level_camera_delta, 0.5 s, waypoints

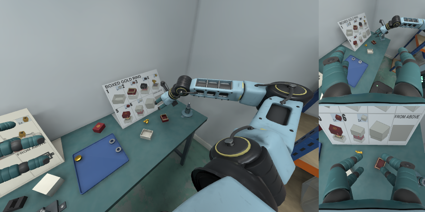R 13 392 509, -41 79 45, 74 0 67, 39, tips 19 -28 131, 19 28 131, -19 28 131, -19 -28 131. L -254 173 109, 42 40 81, 91 -17 -39, 112, tips 19 66 131, 19 -66 131, -19 -66 131, -19 66 131. Base. Camera 563, 0 63 78, 100 0 0

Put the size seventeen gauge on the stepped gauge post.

R350516421500429502499t500500500i500500500m500501500r500500500 L500500500500500500500
